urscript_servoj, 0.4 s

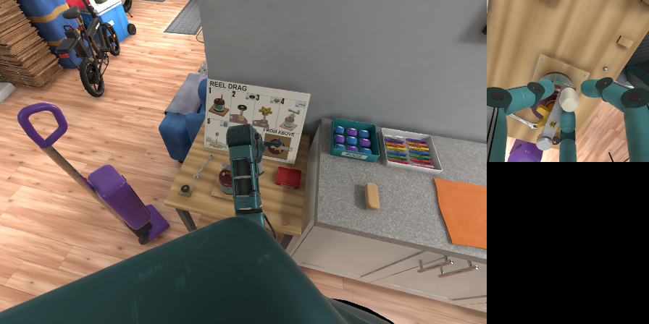R joints -73 29 95 -17 -88 -158, 259 462 160, 0 0 -100, -70 -71 0, 35, tips 0 -26 152, 22 13 152, -22 13 152. Torso joints 721. Base. Head 66 54. Camera 60 67 807, 24 54 -81, 91 -41 0
servoj([-1.2666, 0.5022, 1.6616, -0.2980, -1.5272, -2.7516])
rq_move(195)
set_thumb([0.000, -0.026, 0.152])
set_index([0.022, 0.013, 0.152])
set_middle([-0.022, 0.013, 0.152])
set_torso([0.721])
set_base([0.000, 0.000, 0.0000])
set_head([1.1496, 0.9418])

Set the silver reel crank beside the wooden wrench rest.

servoj([-1.2672, 0.4954, 1.6617, -0.2992, -1.5189, -2.7479])
rq_move(197)
set_thumb([0.000, -0.024, 0.152])
set_index([0.020, 0.012, 0.152])
set_middle([-0.021, 0.012, 0.152])
